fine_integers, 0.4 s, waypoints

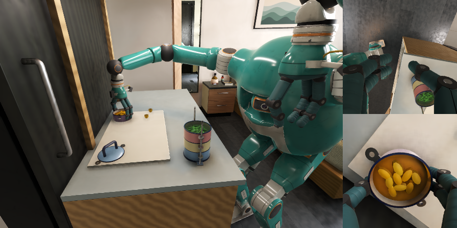R 602 -425 728, 0 0 -100, -50 87 0, 83, tips 0 -50 146, 12 50 147, -12 49 147. L 337 218 916, 0 1 -100, 98 -20 0, 27, tips 0 23 146, 12 -21 147, -12 -21 147. Base. Camera 694 406 1077, -37 -83 -41, -91 42 -2
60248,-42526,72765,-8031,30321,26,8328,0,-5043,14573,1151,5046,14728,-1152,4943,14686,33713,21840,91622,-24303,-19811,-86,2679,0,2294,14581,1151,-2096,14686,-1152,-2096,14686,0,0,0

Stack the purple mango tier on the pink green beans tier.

60177,-42446,75363,-8035,30319,4,6821,0,-1514,13997,1152,2371,14526,-1151,1778,14288,33736,21840,91603,-24303,-19812,-85,2750,0,2316,14511,1151,-2132,14696,-1151,-2132,14696,-4,-6,0
